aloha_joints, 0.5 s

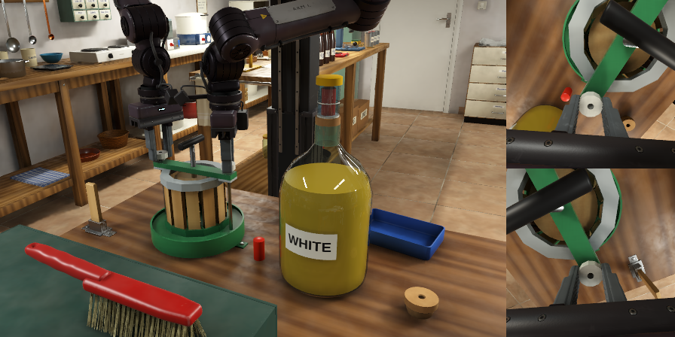R joints 78 17 -118 76 -57 -5 -99, 476 -86 190, 0 0 -100, 94 -34 0, 29. L joints 44 20 -62 69 -80 -42 60, 475 94 192, 0 0 -100, -91 -42 0, 29. Torso joints 946. Base. Camera 1215 558 511, -82 -45 -36, -47 88 -3
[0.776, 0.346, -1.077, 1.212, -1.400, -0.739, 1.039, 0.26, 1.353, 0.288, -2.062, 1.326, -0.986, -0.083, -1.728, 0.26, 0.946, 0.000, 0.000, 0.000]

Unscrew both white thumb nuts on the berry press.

[0.724, 0.319, -0.975, 1.198, -1.433, -0.814, 2.088, 0.36, 1.500, 0.194, -2.317, 1.371, -0.808, 0.062, -2.647, 0.36, 0.945, 0.000, 0.000, 0.000]
